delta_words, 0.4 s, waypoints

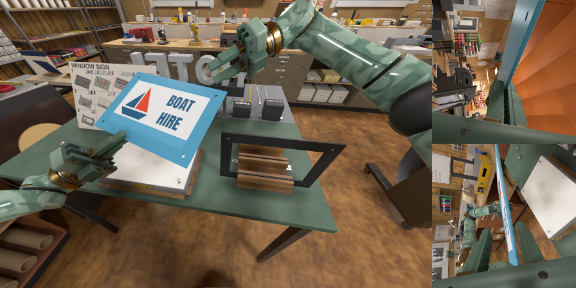R 0 119 373, -88 41 -24, 24 83 51, 36. L -225 230 261, 78 -37 50, -19 -91 -37, 3. Base. Head 0 44. Camera 449, 0 70 72, 100 0 0

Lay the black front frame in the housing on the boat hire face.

R right 93 down 36 near 51 tipaway 24 ccw 8 tipright 9 L left 46 down 80 near 5 tipnear 17 ccw 13 tipleft 6 close 3 B500500500
